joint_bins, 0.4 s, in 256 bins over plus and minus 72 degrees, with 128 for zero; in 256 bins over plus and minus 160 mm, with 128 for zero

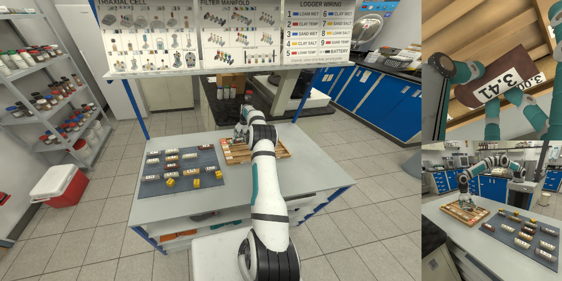R joints 16 61 49 0 69 -21, 755 -196 954, 0 0 -100, 100 9 0, 32, tips 0 -26 146, 89 -29 145, 13 19 145, -13 19 146, -90 -29 145. Torso joints 711. Base. Camera 26 170 1664, 72 -14 -68, -18 -98 0

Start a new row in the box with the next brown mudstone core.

130 130 126 128 128 136 28 128 128 128 128 128 128 128 128 128 127 128 128 128 128 128 128 128 128 128
